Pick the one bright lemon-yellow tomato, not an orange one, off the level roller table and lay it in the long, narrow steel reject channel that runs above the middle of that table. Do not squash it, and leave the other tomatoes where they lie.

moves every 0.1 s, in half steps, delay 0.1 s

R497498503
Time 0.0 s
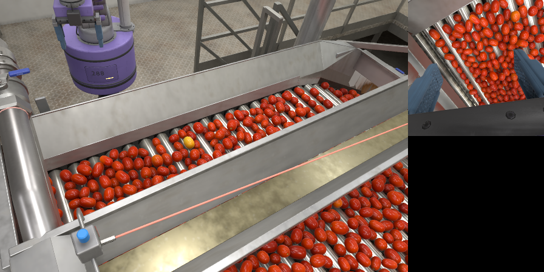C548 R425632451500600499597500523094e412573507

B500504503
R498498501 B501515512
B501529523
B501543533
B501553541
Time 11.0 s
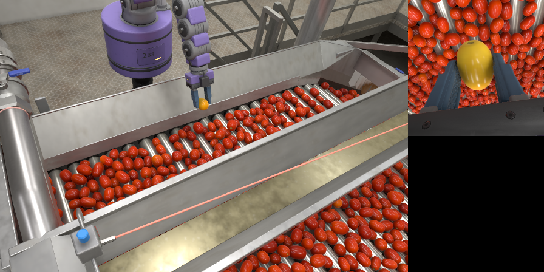C548 R523694465521591465587500550043e488590518

R536414449468500481500
R537416446468500481500
R541418445467500480500
R542424442468500481500
R542428438468500481500
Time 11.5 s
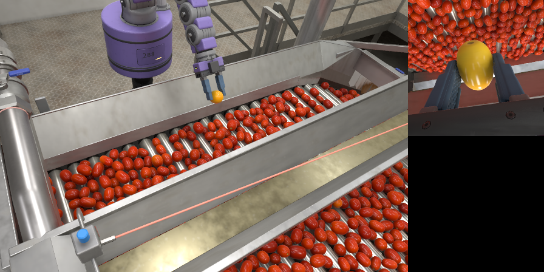C548 R534672450535572440587500550043e490584524

R546430431467500480500
R548434426467500480500
R550436421468500481500
R552440420468500481500
R555446417470500482500
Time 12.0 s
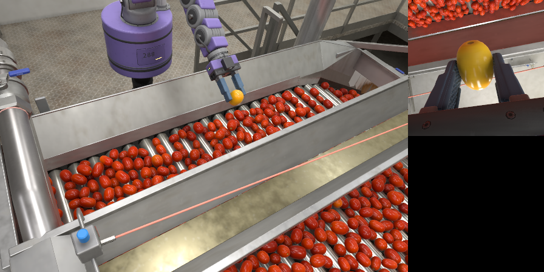C548 R548655429545545423586500550043e498590521

R554458415474500485500
R555462412476498486500e513570435
R553474417482498488500
R539486435490500491500
R526494456
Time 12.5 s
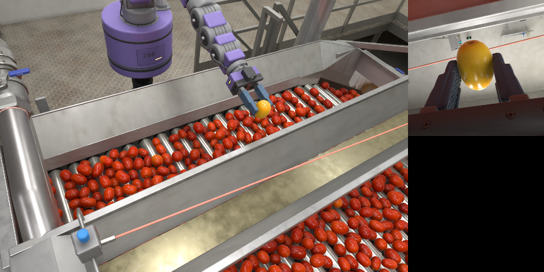C548 R563647407549526417586499550043e502606507

R519500468
R519498468
R519506468
R516506471
R508514479
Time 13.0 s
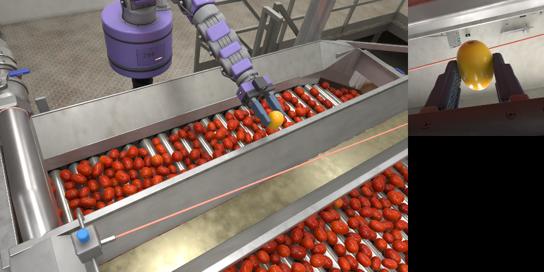C548 R569647397549525417586499551043e508615500

R507518482500500500500
R505514481498500501500
R505508481
R503512483
R506520484
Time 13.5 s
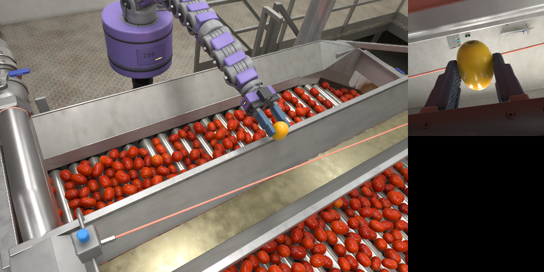C548 R572651392549526417586500551043e514634498

R506532484
R501536488
R496526495
R493518503
R492508506500500500500
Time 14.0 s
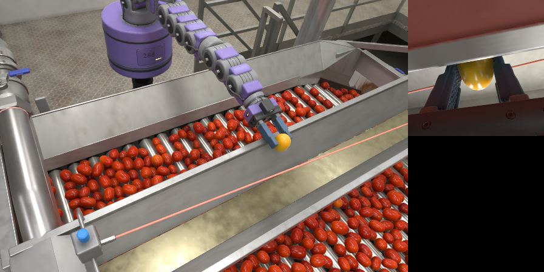C548 R575659388549525417586500551043e512646493

hold
hold
hold
R494496507
hold
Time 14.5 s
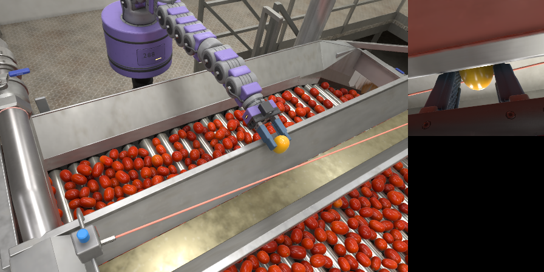C548 R574659388549525417586500551043e512646492

R492500506
R492506506
R492508506e497500497
R492508508
R492496508e499518498
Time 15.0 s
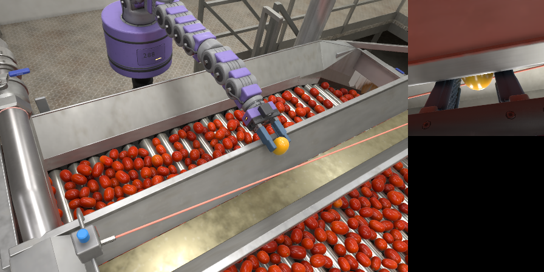C548 R574661388549525417586500551043e511643492

Re501532497
hold
hold
hold
hold
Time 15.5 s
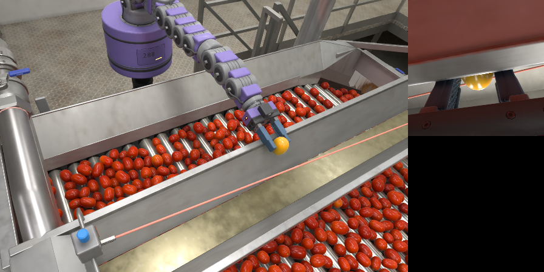C548 R574661388549525417586500551043e511646492

R494496507500500500514
hold
hold
hold
R492496506500500500537
R488482512503500501500e507482512
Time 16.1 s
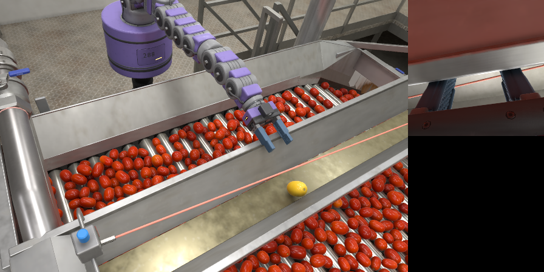C548 R574661388549525417586500551061e511647492

R485464520509500505500e510438517
R479448538515500509500e504398524
R471444548523500512500e496392526
R464454553527500516500
R463464554528500518500
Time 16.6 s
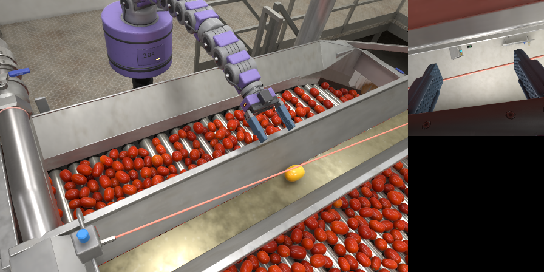C548 R570651396547539421586499551094e510618499

R460476559530500518500
R457482561530500518500
R460484557526500515500
R463492554522502514500
R467494545516502511500
